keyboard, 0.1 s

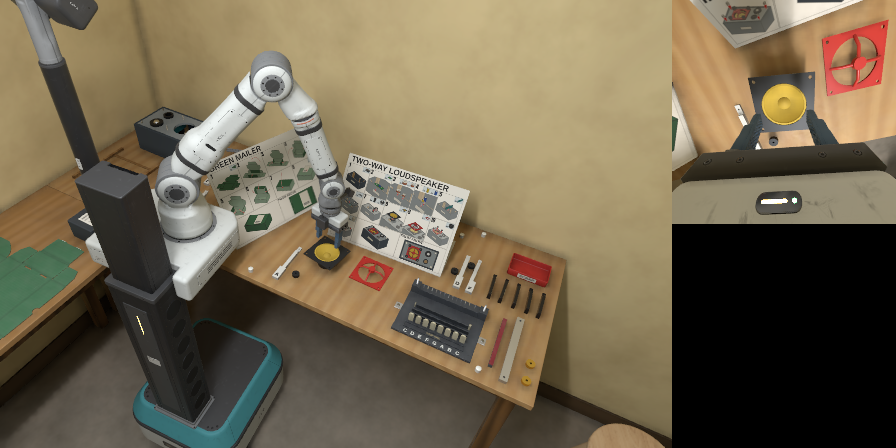R 30 1100 1114, 0 100 0, 79 0 -62, 64. Base. Camera 2012, 3 68 73, 100 -5 0

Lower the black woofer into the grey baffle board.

> f10 x4
